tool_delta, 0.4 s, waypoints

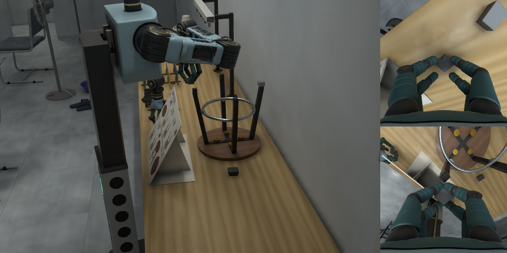R -35 672 1753, 1 100 0, 78 0 -62, 0, tips 19 -7 130, 19 7 130, -19 6 129, -19 -5 129. L -211 991 2006, 0 100 -1, 37 1 93, 22, tips 19 19 130, 19 -19 130, -19 -19 130, -19 19 130. Base. Camera 1025, -2 46 89, 100 5 0

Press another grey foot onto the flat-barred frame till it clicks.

R500500500t497519489i503473482m503474484r504523486 L500502515500500501488t500496500i500506499m500507499r500494499 B500500500
